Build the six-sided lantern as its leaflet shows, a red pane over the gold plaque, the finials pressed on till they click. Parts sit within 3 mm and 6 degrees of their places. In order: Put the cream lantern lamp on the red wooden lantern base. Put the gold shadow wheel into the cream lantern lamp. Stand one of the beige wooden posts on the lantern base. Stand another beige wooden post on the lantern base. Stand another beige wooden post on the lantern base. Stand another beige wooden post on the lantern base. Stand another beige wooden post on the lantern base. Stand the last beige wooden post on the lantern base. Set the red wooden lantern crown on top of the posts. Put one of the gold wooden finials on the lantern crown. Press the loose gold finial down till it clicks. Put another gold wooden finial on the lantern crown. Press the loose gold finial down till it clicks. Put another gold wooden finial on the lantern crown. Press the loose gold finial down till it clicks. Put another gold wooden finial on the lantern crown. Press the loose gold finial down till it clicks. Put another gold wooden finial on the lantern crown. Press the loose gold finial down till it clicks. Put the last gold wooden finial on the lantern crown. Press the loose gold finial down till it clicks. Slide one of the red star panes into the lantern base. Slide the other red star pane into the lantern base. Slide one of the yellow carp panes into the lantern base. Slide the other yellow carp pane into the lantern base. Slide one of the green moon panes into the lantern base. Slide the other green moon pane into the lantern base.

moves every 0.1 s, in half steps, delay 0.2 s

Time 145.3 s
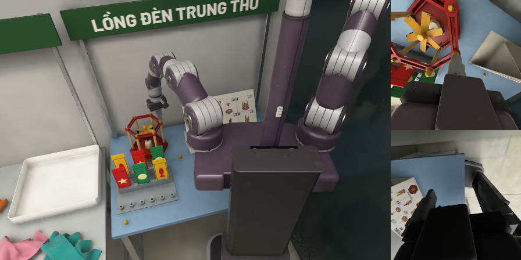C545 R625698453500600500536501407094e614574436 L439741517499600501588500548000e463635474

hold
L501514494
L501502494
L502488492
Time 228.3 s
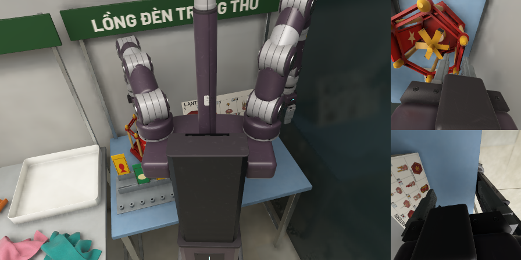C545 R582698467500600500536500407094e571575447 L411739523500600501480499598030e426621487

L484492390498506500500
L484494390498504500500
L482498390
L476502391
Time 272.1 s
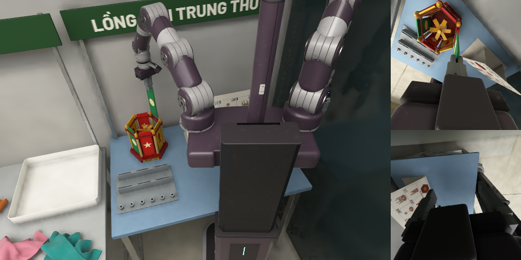C545 R619698476500600500536500407094e608575457 L431699524500600500573500568003e460594482

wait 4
L500498498
hold
hold
L500500498
L500504498
L500506498
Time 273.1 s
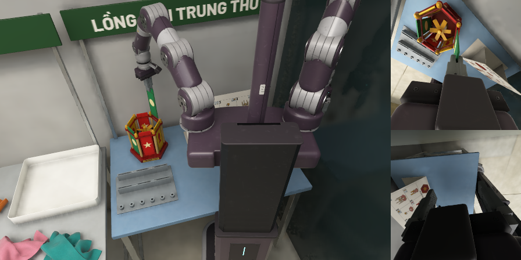C545 R619698476500600500536500407094e608575457 L431699525500600500573500568003e460594482

L502506500
L502508500
L500508498
L500508498
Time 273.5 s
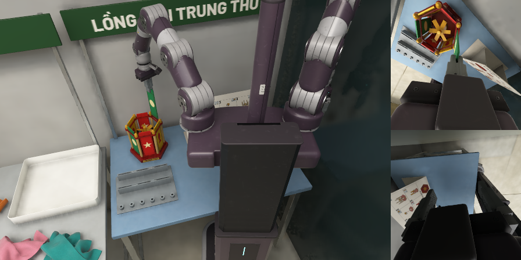C545 R619698476500600500536500407094e608575457 L431700525500600500573500568003e459595482

L500508498
L502508498
L502506498
L500506498
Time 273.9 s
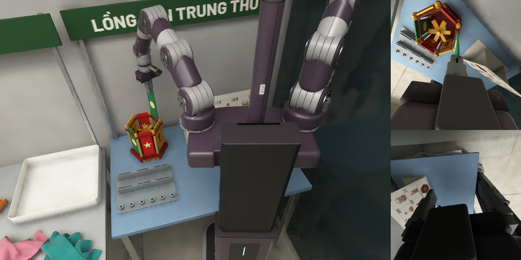C545 R619698476500600500536500407094e608575457 L431703525500600500573500568003e459596483

L500508498
L500506498
hold
hold
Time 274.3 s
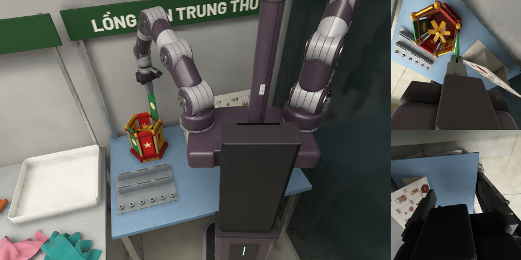C545 R619698476500600500536500407094e608575457 L431705525500600500573500568003e458598484

hold
L503512496
L503532496
L500558498
L500580500
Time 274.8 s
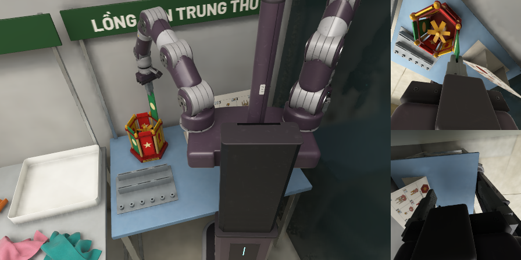C545 R619698476500600500536500407094e608575457 L431707525500600500573500568003e458600485

L500592498
L500594498
L501584496
L501570496
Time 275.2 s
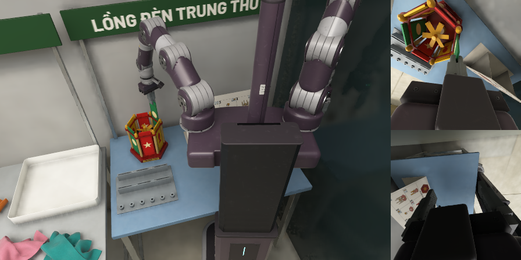C545 R619698476500600500536500407094e608575457 L431725525500600499573500568003e454614491

L501548496502500500500
L500528498
hold
L502502498
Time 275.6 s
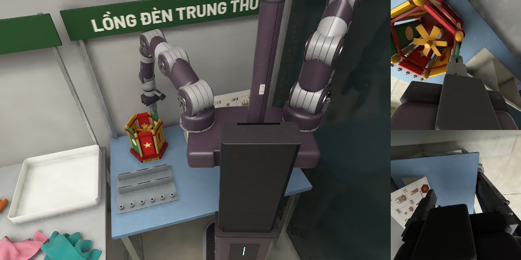C545 R619698476500600500536500407094e608575457 L431739525500600500573500568003e452623493

hold
hold
hold
L500500498
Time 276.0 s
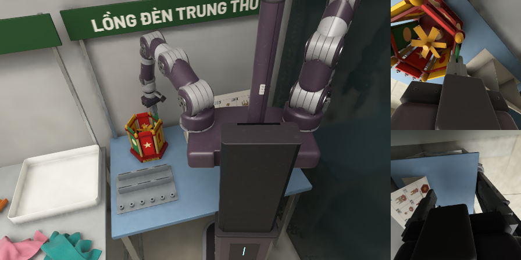C545 R619698476500600500536500407094e608575457 L431740525500600500573500568003e452624494

L501506496
L501508496
L500508498
L502508498
L502508498
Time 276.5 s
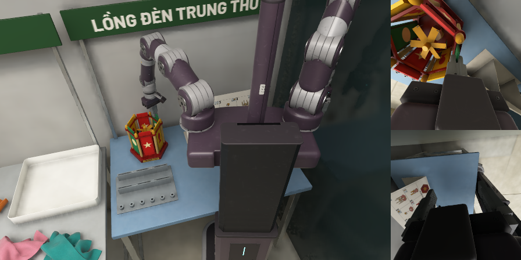C545 R619698476500600500536500407094e608575457 L431742525500600500573500568003e452625494

L500508498
L500508498
L500508498
L502508498
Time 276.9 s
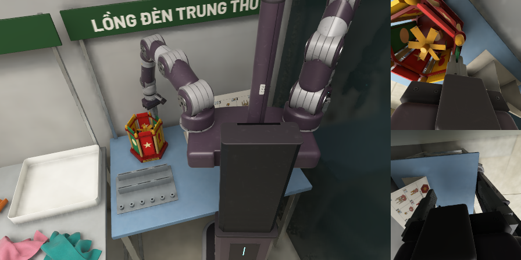C545 R619698476500600500536500407094e608575457 L431744525500600500573500568003e452628494

L502508498
L500506498
L500498498
hold
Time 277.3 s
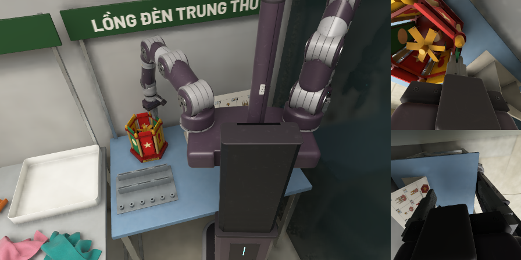C545 R619698476500600500536500407094e608575457 L431746525500600500573500568003e451629494

hold
hold
hold
hold
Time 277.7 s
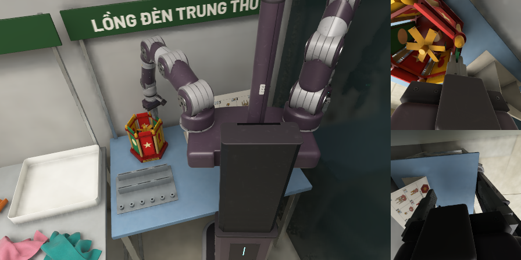C545 R619698476500600500536500407094e608575457 L431746525500600500573500568003e452629494

L500498498500500500519
hold
hold
hold
